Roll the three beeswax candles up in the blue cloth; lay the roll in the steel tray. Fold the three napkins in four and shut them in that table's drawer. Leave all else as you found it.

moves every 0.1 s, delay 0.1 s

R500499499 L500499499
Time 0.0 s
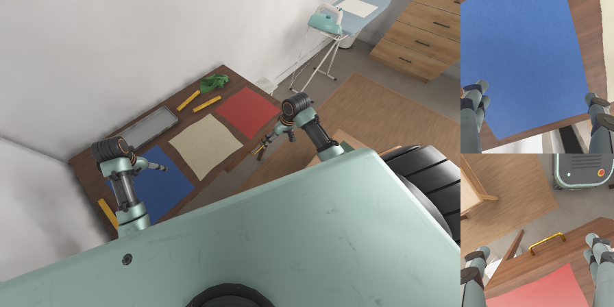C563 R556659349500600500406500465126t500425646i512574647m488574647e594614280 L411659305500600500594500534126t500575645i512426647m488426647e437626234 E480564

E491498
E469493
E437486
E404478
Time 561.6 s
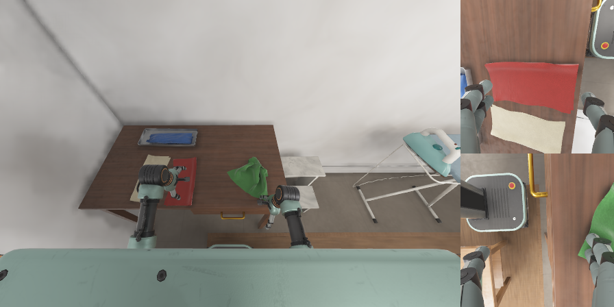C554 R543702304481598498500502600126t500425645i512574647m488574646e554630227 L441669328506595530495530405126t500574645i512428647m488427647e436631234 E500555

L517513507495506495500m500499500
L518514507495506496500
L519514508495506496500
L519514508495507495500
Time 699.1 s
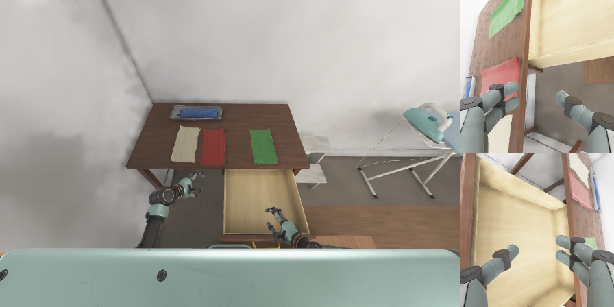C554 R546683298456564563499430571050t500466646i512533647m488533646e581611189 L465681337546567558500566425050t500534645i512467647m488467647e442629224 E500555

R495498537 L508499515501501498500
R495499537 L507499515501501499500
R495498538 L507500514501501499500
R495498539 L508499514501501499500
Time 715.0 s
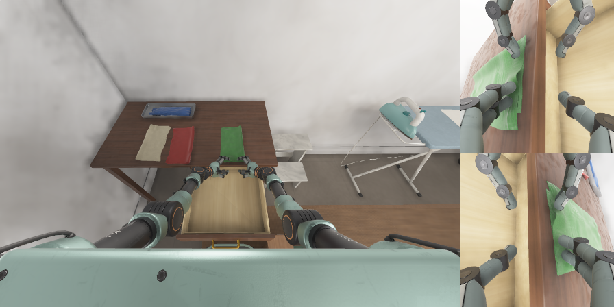C555 R515702371444557560500428569056t500465645i512535646m488541647e553623271 L494702371560555558500572431057t500536645i512464647m488458647e450621276 E500555

R500501497503500500500t500508498i500494499m500492499 L500500497503500500500t500496500i500505500m500511500
R500500497503500500500t500503500i500495500m500493499 L500500497503500500500t500495499i500503499m500504499
R500500497503500500500t500504500i500496500m500488500 L500501497503500500500t500498500i500503500m500502500
R500500497503500500500t500500501i500500501m500499501 L500501498503500499500t500496500i500504500m500505500
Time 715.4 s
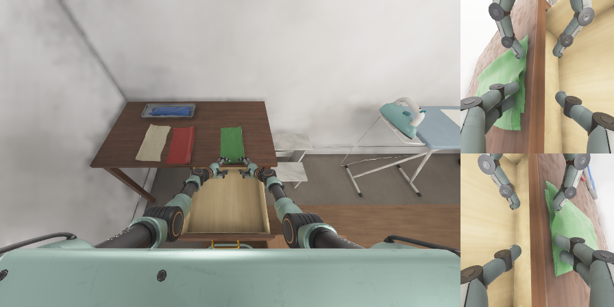C555 R515702370444555562500425566047t500470645i512530646m488537646e553624268 L494702370560553560500575434050t500532645i512468646m488462647e450622273 E500555

R500500498503500500500t500505500i500497500m500496500 L501500498503500499500t500496500i500505500m500512500
R500501498503500500500t500503501i500495501m500495500 L500500498503500500500t500496500i500505500
R500500498503500500500t500504500i500495500m500488499 L500500497503500500500t500496500i500505500m500511500
R500500497503500500500t500503500i500495500m500489500 L500501497503500500500t500496500i500505500m500506499
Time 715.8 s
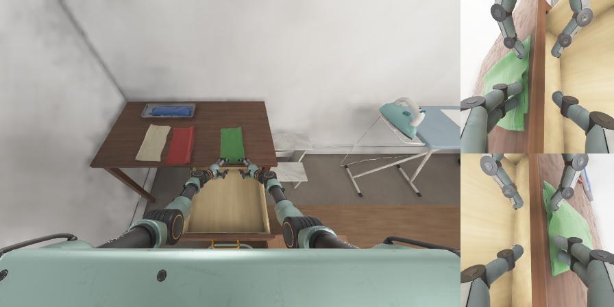C555 R515701369444552564500422563039t500474645i512527647m488533647e553625266 L494701369560550562501578437040t500528645i512473647m488469647e450623271 E500555

R500500497503500500500t500505500i500494500m500488500 L500501497503500500500t500496500i500505500m500506499
R500501497503500500500t500503499i500497499m500498499 L500501497503500500500t500496500i500504500m500507499
R500501497503500500500t500507498i500494498m500495498 L500501498503500500500t500496500i500505500m500506500
R500501498503500500500t500501500i500499500m500497499 L500500498503500500500t500496500
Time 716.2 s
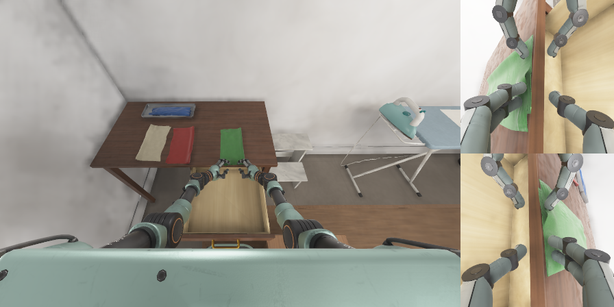C554 R515700368444549567500419559028t500479644i512521646m488527647e553626265 L494700368560547565500581441029t500523645i512479647m488473647e450624269 E500555

R500500499t500503500i500497500m500494499 L500500498502500500500t500496500i500505500m500511499
R500500498501500500500t500499501i500500501m500498500 L501500498502500500500t500496500i500504500m500506499
R500499498501500500500t500503501i500496501m500491501 L501500498t500496500i500505500m500508499
Rt500503501m500489501 L500500498t500496500i500504500
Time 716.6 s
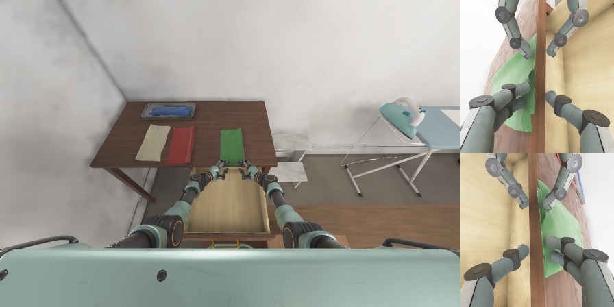C555 R515700367444547568500418557023t500480645i512519647m488523647e553626263 L494700368560545566500583444020t500518645i512484647m488478647e451624267 E500555

R500500498t500504500i500495500m500488500 L500499499t500496500i500505500m500512499
R499500498t500505500i500494500m500497499 L500499499t500496501m500506500
R499501498t500505500i500494500 L500500499t500496500i500505500m500506499
R500500498t500505500i500494500 L500500498t500496500i500505500m500507499
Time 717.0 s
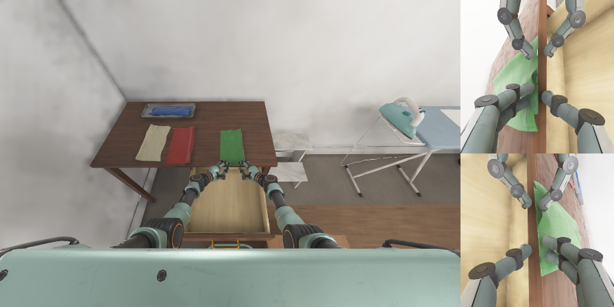C554 R515699367444547568500418557014t500485645i512514647m488518648e552627262 L494698367560545566500583444011t500514646i512489647m488483647e451625266 E500555

Rt500505500i500494500 L500500498t500495500i500505500m500507499
R500499499t500505500i500494500 L500500498t500495500i500505500m500507499
Rt500505500i500494500 L500500499t500495500i500505500m500507499
Rt500505500i500494500 L500502500t500495500i500506500m500507499
